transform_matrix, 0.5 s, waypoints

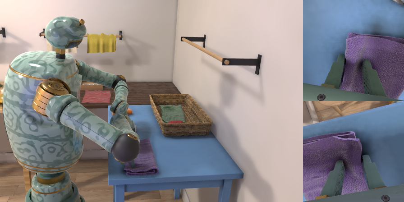R 356 -104 18, 17 1 -99, -99 1 -17, 33. L 362 88 18, 17 0 -98, 98 -1 17, 30. Base. Camera 263 -1222 715, 16 93 -33, 99 -15 4
right matrix: -0.008 -0.986 0.167 0.356 -1.000 0.009 0.006 -0.104 -0.008 -0.167 -0.986 0.018; gripper: 0.033
left matrix: 0.006 0.985 0.175 0.362 1.000 -0.005 -0.003 0.088 -0.002 0.175 -0.985 0.018; gripper: 0.030
base: 0.000 0.000 0.000

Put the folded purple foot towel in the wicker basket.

right matrix: -0.008 -0.987 0.163 0.364 -1.000 0.009 0.007 -0.105 -0.008 -0.163 -0.987 0.017; gripper: 0.016
left matrix: 0.006 0.985 0.171 0.371 1.000 -0.005 -0.003 0.089 -0.002 0.171 -0.985 0.016; gripper: 0.012
